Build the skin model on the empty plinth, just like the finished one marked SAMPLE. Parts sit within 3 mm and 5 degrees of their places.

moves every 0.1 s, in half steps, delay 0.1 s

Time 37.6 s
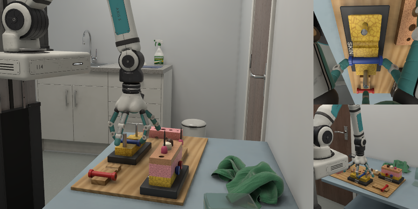C511 R484580517499600500533501406158t500381627i610464630m527536647r431595629l456486647e452420523

hold
hold
Rm507509500l489497500
Rm509512500l486495500
Rm510514500l484495500
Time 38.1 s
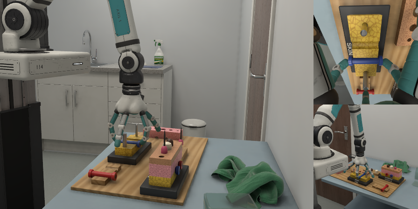C511 R484580517500600500534500406158t500381627i610464630m529538647r431595629l453485647e453421523

hold
Rm501502500l499499500
R497498500m498498499l503501499
Rm497497499l505501499
hold
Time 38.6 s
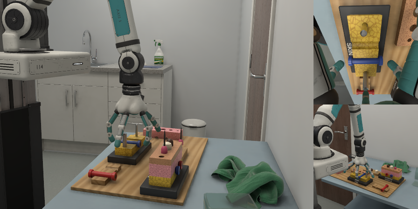C511 R484580517499600500534501406158t500381627i610464630m535548647r431595629l443482647e453421523

hold
R496484496
R494470484
R485466457
R476472428
R469486402500498500500
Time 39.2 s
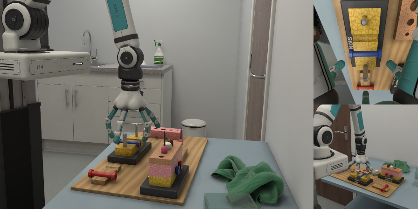C511 R483576513500600500534500406158t500381627i610464630m534546646r431595629l446482646e449417521

R464498387
R463510383
R463516386499498499500
R465522395
R470524409
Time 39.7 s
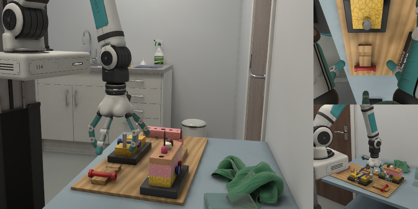C511 R474576484500600501535501406158t500381627i610464630m534546646r431595629l446482646e442419504

R478524436
R487518461
R495510483
hold
hold
